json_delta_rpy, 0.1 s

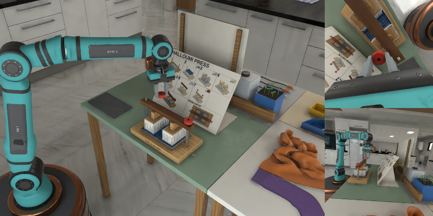R 705 -144 202, 1 0 -100, -100 9 -1, 34. Camera 242 -1135 913, 35 73 -59, 90 -43 0

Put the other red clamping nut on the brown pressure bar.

{"arm": {"position": {"x": -7.8, "y": 5.7, "z": 4.1}, "rotation": {"roll": -0.2, "pitch": 0.1, "yaw": 9.6}, "grip": 0.22}}
